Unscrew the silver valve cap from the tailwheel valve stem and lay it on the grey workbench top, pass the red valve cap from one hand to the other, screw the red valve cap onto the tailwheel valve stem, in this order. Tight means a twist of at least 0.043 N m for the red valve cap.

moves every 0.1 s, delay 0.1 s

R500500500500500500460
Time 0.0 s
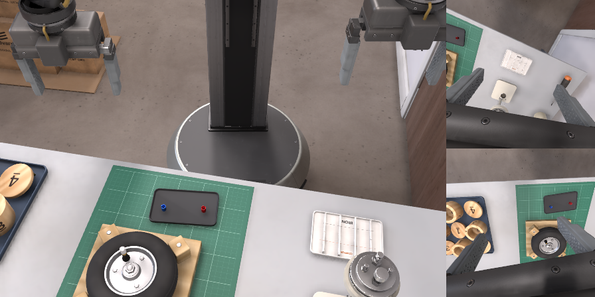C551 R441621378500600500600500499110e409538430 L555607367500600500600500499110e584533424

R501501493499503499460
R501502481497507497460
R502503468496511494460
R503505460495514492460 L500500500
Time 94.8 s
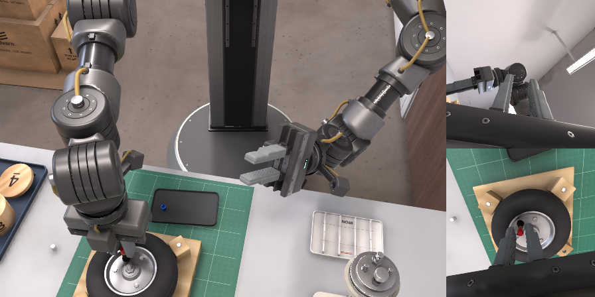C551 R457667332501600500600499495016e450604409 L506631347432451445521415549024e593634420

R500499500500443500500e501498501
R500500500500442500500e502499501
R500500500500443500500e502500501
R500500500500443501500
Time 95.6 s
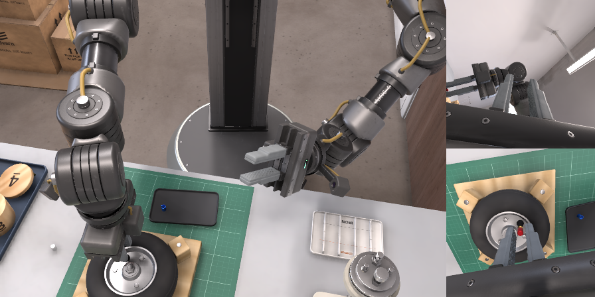C551 R457667332500600501500499600016e451604409 L507631347432451445521415549024e593634420

R500500500500442500500e500502501
R501500500500443500500e499501500
R500499499500443500500e499499501
R499500500500443500500
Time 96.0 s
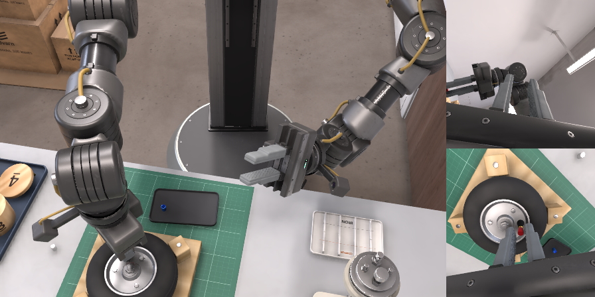C551 R457667332499600500428499569016e450604409 L507631347432451445521415549024e593634420

R500500500500446500500e498496500
R500500500500465500500
R500500500500487500500
R500499500
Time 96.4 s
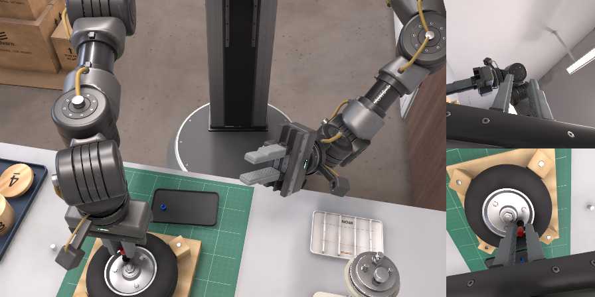C551 R457667332499600500401499515016e450603409 L506631347432451445521415549024e593634420

R500500500500500500484
hold
hold
hold
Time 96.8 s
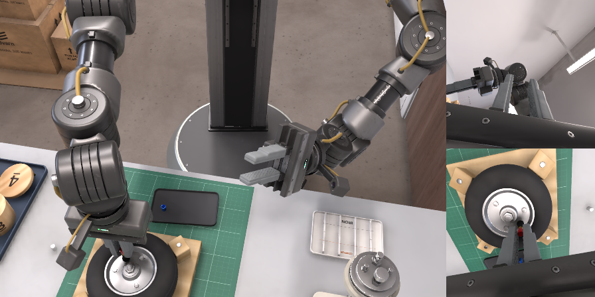C551 R457667332499600500401499514009e450602408 L507631347432451445521415549024e593634420

R500499500500504500500
R500499500500523500500
R500499500500543500500
R500499500499554500500
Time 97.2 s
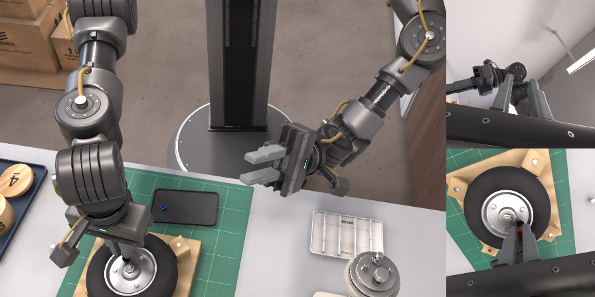C551 R457667332499600500406499535008e450602408 L507631347432451445521415549024e593634420

R500499500499556500500
R500499500499556500500e506497499
R500499500500557500500e501493500
R500499500500556500500e499495499
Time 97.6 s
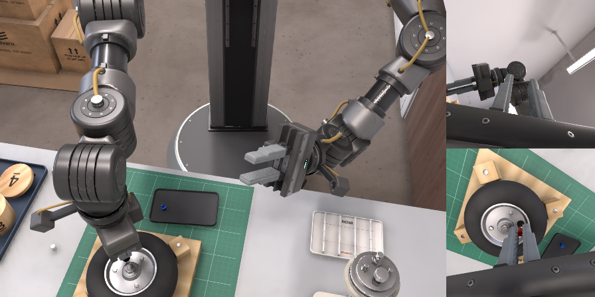C551 R457667332499600500459500591008e453605409 L507631347432451445521415549024e593634420

R500499500500556500500e499497499
R500499500500556500500e499499500
R500499500500556500500e500499500
R500499500500556500500e500500501
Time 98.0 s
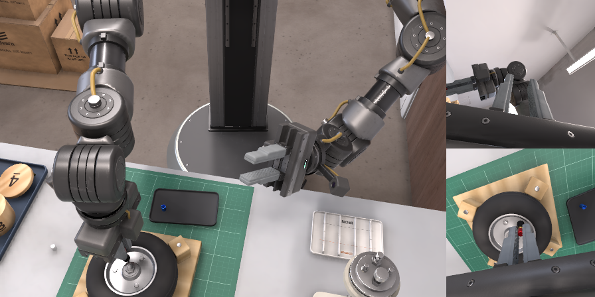C551 R457667332500600501536500593008e453604409 L506631347432451445521415549024e593634420

R500499500500557500500e500499501
R500499500500557500500e500499501
R500499500500557500500e500499500
R500499500500556500500e500502501
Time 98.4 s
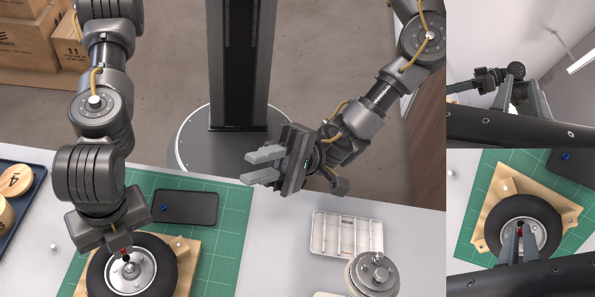C551 R457667332500600501592500538008e453604409 L507631347432451445521415549024e593634420

R500499500500557500500e501503501
R500499500500557500500e501502501
R500499500500557500500e501499500
R500499500500556500500e502498501
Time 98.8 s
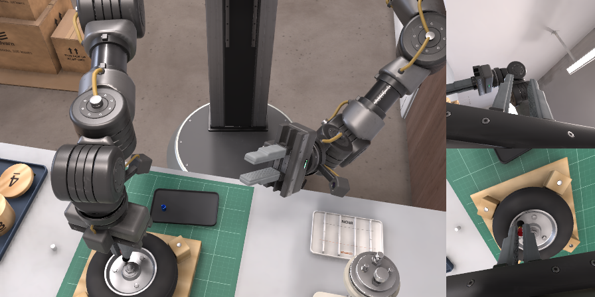C551 R457667332501600500592500460009e453605409 L507631347432451445521415549024e593634420

R500499500500556500500e502500501
R500499500500557500500e501501501
R500499500500557500500e501499500
R500499500500556500500e501498500
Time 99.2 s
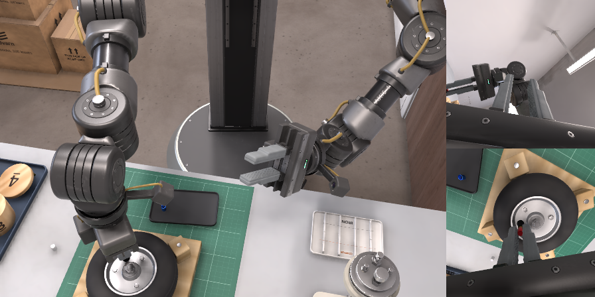C551 R457667332501600500535500406009e454605409 L507631347432451445521415549024e593634420

R501499500500557500500e502501502
R501500500500557500500e501502501
R500500500500556501500e500500500
R500500500500557501500e500501501
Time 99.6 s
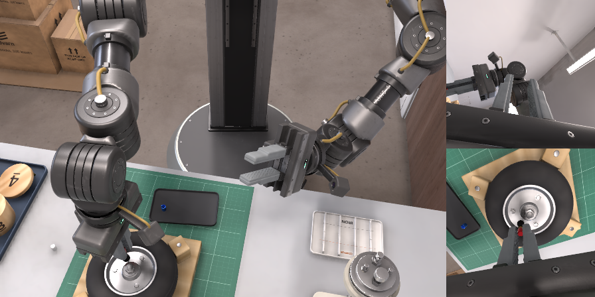C551 R457667332500600500457500410009e454604409 L506631347432451445521415549024e593634420

R500500500500553500500e500501501
R500500500499537500500
R500500500500520500515
R500500500500507500500
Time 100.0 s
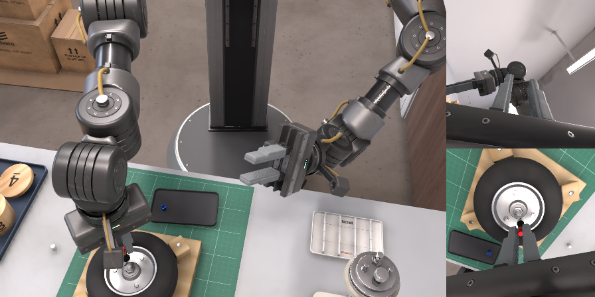C551 R457667332500600499412499452008e454605409 L507631347432451445521415549024e593634420

hold
hold
hold
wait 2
R500489500
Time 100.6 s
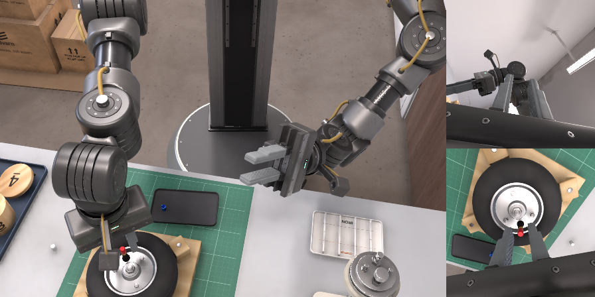C551 R457667332500600500411500455024e455604409 L507631347432451445521415549024e593634420

R500478500500500500536
R500471500
R500472501
R500476501e499497499
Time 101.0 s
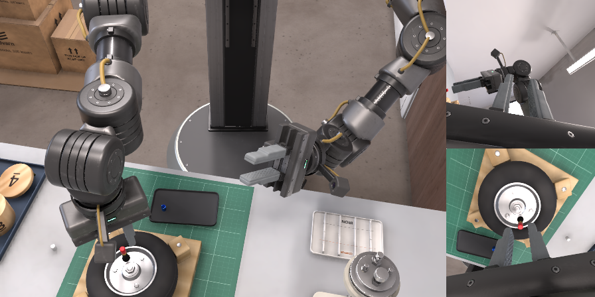C551 R457660332500600499411500455029e455603409 L507631347432451445521415549024e593634420

R500481500
R499490500
hold
hold
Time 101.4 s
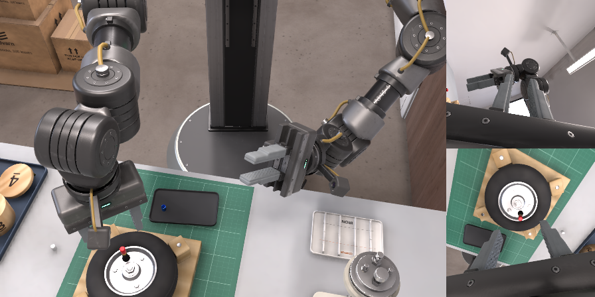C551 R457652332500600499411500455060e455601409 L506631347432451445521415549024e593634420

hold
hold
hold
hold
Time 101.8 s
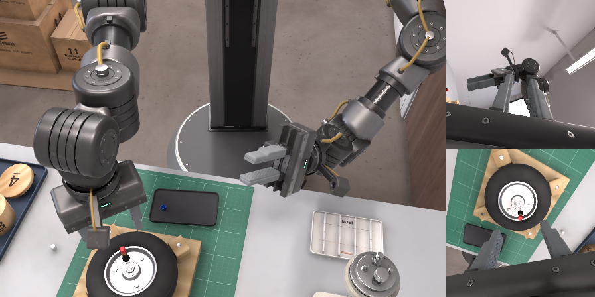C551 R457652332500600500411500455060e455601409 L506631347432451445521415549024e593634420

hold
hold
hold
hold
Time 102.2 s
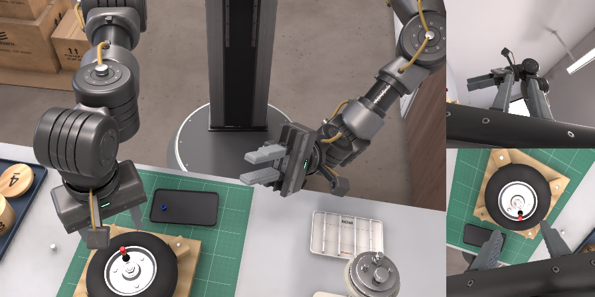C551 R457652332500600500411500455060e455601409 L507631347432451445521415549024e593634420

done
